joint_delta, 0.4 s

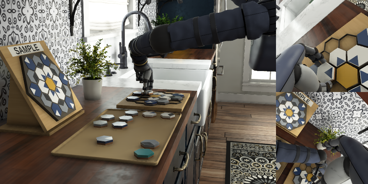R joints 127 14 -84 101 91 -96 87, 439 35 1329, 0 0 -100, 100 0 0, 96, tips 15 -12 123, 21 106 124, 4 106 125, -13 107 122, -28 104 102. L joints 78 4 -93 64 101 -49 -35, 547 -139 961, 0 0 -100, -4 100 0, 41, tips 15 -18 124, 24 -75 125, 6 -75 125, -10 -43 56, -22 -42 51. Torso joints 778. Camera 148 1341 1283, 28 -94 -21, -96 -28 0

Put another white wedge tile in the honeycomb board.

R500500500501500500501500 L485496501488494505488486t500499500i500500500m500500500r500500500l501500501
